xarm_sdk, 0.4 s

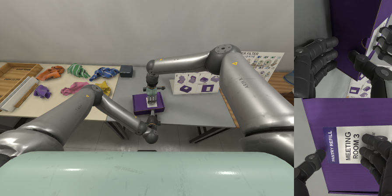R 568 -27 915, 9 1 -100, -98 -15 -9, 57, tips 0 -39 145, 23 39 146, 0 35 147, -23 38 146. L 441 -45 868, 82 -10 -57, 57 4 82, 17, tips 0 18 145, 23 -17 147, 0 -17 147, -23 -16 147. Base. Head 0 56. Camera 126 0 1556, 56 0 -83, 0 -100 0
right.set_servo_cartesian([567.6, -27.3, 914.7, -174.8, 0.0, -81.4])
right.set_gripper_position(382)
right.move_thumb(0.0, -38.9, 144.9)
right.move_index(23.0, 38.9, 146.4)
right.move_middle(0.0, 35.4, 146.7)
right.move_ring(-23.0, 38.4, 146.5)
left.set_servo_cartesian([441.1, -45.1, 868.2, 124.6, 4.8, 86.6])
left.set_gripper_position(113)
left.move_thumb(0.0, 17.7, 145.0)
left.move_index(23.0, -16.8, 146.7)
left.move_middle(0.0, -16.7, 146.7)
left.move_ring(-23.0, -16.4, 146.6)
base.move(0.0, 0.0, 0.0)
head.move(0.2, 55.9)

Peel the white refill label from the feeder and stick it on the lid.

right.set_servo_cartesian([532.1, -33.3, 909.3, -174.6, 0.0, -81.4])
right.set_gripper_position(428)
right.move_thumb(0.0, -39.4, 145.0)
right.move_index(23.0, 42.3, 146.7)
right.move_middle(0.0, 41.4, 147.7)
right.move_ring(-23.0, 41.8, 146.5)
left.set_servo_cartesian([442.4, -44.9, 868.1, 124.6, 4.7, 86.6])
left.set_gripper_position(139)
left.move_thumb(0.0, 21.4, 146.4)
left.move_index(23.0, -15.9, 146.2)
left.move_middle(0.0, -16.2, 146.7)
left.move_ring(-23.0, -16.8, 146.9)
